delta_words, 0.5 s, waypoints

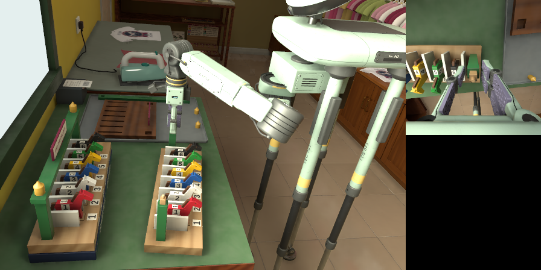R -42 543 976, 0 100 0, -1 0 100, 35. Base. Camera 1524, 5 50 86, 99 -10 0

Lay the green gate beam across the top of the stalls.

R left 7 up 69 away 64 ccw 1 B500500500
